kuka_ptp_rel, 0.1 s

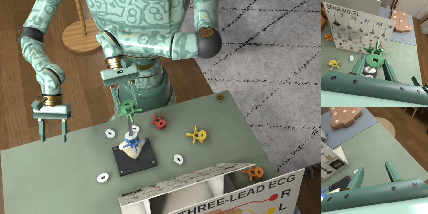R joints 43 28 -45 96 48 -85 -119, 595 -171 216, 64 9 -77, 15 -99 0, 61. L joints 90 14 -94 106 101 -140 -10, 497 70 340, 60 34 -73, 48 -88 -1, 47. Torso joints 395. Base. Camera 1144 300 1218, -59 -11 -80, -19 98 0

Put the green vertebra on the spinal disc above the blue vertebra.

L: PTP_REL {A1 0.18, A2 -0.25, A3 -0.44, A4 0.34, A5 0.40, A6 -0.12, A7 0.85}
L: GRIP(37.6)
